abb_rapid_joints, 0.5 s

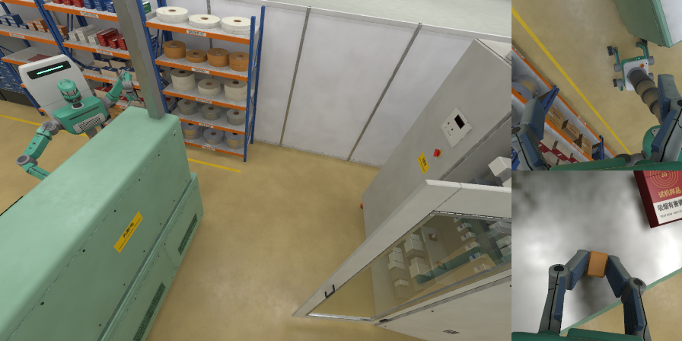R joints 65 62 113 73 -117 -58 30, 654 -605 31, 51 -14 -85, -27 -96 0, 21. L joints 152 32 48 82 -42 -98 33, 483 301 441, 0 0 -100, 0 -100 0, 116. Torso joints 366. Base. Camera 2407 -716 1713, -32 59 -74, 84 54 8
T_ROB_R: MoveAbsJ [64.5,61.8,113.0,73.1,-116.6,-58.1,29.9], vmax, fine, tool0;
T_ROB_R: g_MoveTo 21.1;
T_ROB_L: MoveAbsJ [151.8,32.5,47.7,81.6,-42.4,-98.0,33.0], vmax, fine, tool0;
T_ROB_L: g_MoveTo 116.0;
Set_torso [366.2];
Set_base [0.0,0.0,0.0];

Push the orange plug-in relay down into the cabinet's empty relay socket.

T_ROB_R: MoveAbsJ [68.6,66.4,114.5,80.1,-113.4,-64.1,27.9], vmax, fine, tool0;
T_ROB_R: g_MoveTo 0.4;
T_ROB_L: MoveAbsJ [152.0,32.6,47.7,81.8,-42.4,-97.9,33.1], vmax, fine, tool0;
